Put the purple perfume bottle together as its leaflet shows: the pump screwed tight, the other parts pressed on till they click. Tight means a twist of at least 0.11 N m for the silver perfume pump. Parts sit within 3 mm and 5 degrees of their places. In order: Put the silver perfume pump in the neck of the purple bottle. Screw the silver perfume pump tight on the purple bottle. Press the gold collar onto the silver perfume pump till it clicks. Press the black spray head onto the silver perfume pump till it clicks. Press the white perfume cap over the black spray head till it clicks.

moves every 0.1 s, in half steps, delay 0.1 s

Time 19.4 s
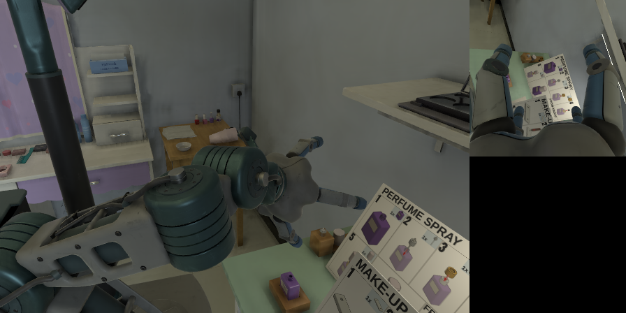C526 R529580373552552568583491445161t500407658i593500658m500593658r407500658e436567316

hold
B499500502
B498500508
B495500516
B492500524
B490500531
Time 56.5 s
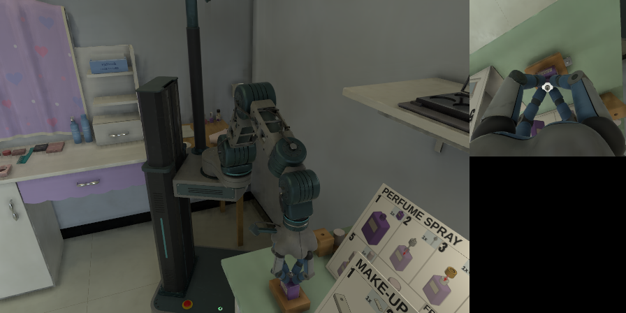C526 R531659399500600500590500543016t500482657i518500657m500516657r483500657e511564462

R500498500500622500500m500487493
R500498500500622500500
R500500500500622500500
R500500500500622500500
R500500500500622500500
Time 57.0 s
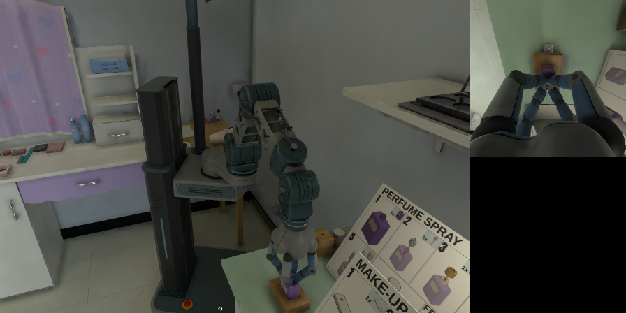C526 R531659399500600500579500438016t500482657i518500657m500516657r483500657e514565463

R500498500500622500500
R500498502500622500500
R500500502500622500500
R500500500500622500500
R500500500500622500500
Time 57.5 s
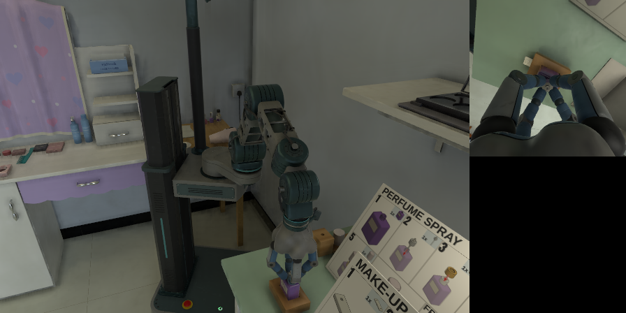C526 R531659399500600500479500402016t500482657i518500657m500516657r483500657e517566464

R500498500500622500500
R500498500500622500500
R500500500500622500500
R500500500500622500500
R500498502498622500500
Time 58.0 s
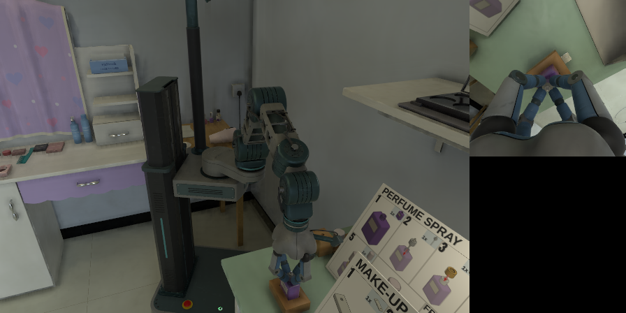C526 R531659399500600501403500475016t500482657i518500657m500516657r483500657e519568465

R500498500498624500500
R500498500500624500500
R500500500500622500500
R500500500500620500500i487499493r513499493
R500498502500590500500t500504498i494500497m500494497r506500497
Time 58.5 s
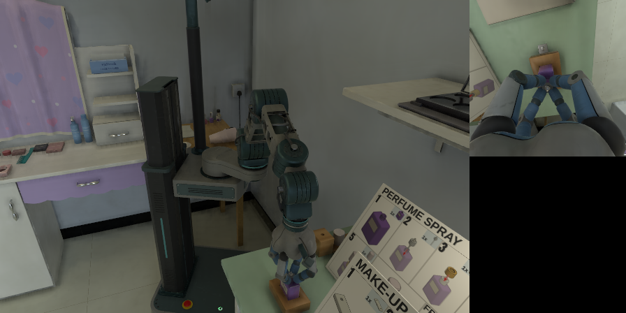C526 R531659399500600500435500576016t500482657i518500657m500516657r483500657e520569466

R500500500500544500500t500499500i501500500m500501500r499500500
R500500500t500497500i503500500m500502500r498500500
Rt500496500i504500500m500504500r496500500
hold
Rt500499500
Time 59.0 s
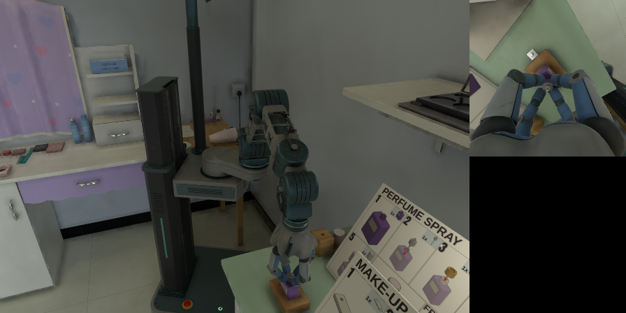C526 R531659399500600500461500592021t500479657i520500657m500519657r481500657e521570466

Rt500499500i502500500m500503500r497500500
hold
R500500500500474500500
R500500500500430500500m500502500
R500500500500402500500t500499500
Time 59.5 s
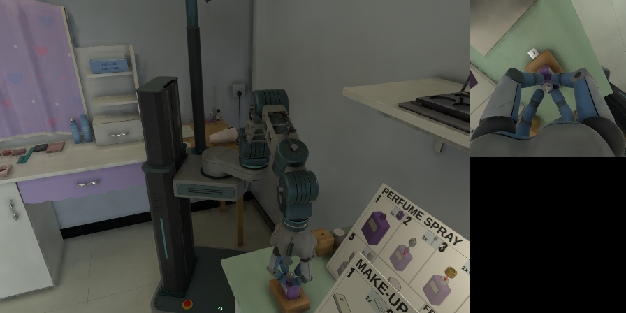C526 R531659399500600500441500581027t500477657i523500657m500523657r477500657e520569466

R500498502500392500500t500499501i501500501
R500498500500392500500
R500500500500392500500
R500502500500392500500
R500500500500392500500
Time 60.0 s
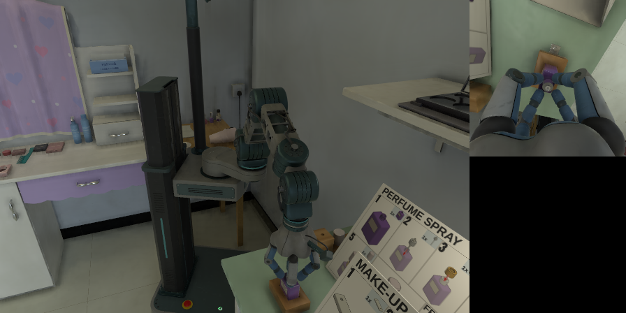C526 R531659399500600500400500496029t500476658i524500658m500524657r476500657e519568465

R500498500500392500500
R500500500500392500500
R500500500500392500500
R500500500500392500500t500502500i498500500
R500500500500408500500t500505500i494500500m500496501r504500501
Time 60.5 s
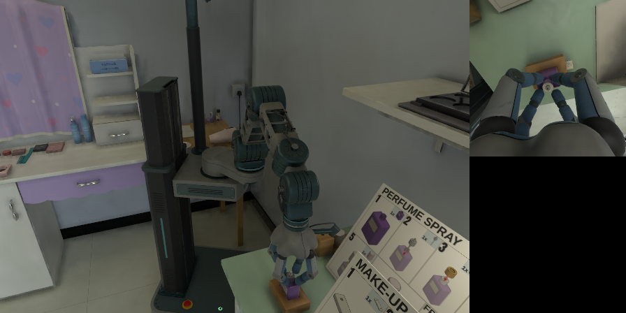C526 R531659399500600500449500414029t500476658i524500658m500524657r476500657e518566465

R500500500500432500500t500506500
R500500500500460500500t500506499i494500499m500496500r505500500
R500500500500482500500t500506500i494500500m500494500r506500500
Rt500501500i494500500m500494500r506500500
Ri499500500m500497500r501500500
